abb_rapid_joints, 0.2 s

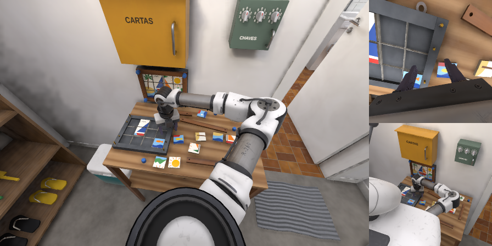R joints 43 94 -100 111 -90 79 47, 695 92 51, 1 1 -100, 35 -94 0, 66. Torso joints 643. Base. Camera 248 1 631, 65 1 -76, 2 -100 0
MoveAbsJ [43.4,93.8,-99.9,111.1,-90.2,78.9,47.1], vmax, fine, tool0;
g_MoveTo 65.9;
Set_torso [642.9];
Set_base [0.0,0.0,0.0];

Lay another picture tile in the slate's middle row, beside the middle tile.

MoveAbsJ [53.6,94.7,-100.5,114.0,-90.0,78.1,26.6], vmax, fine, tool0;
Set_base [-0.1,0.0,0.0];
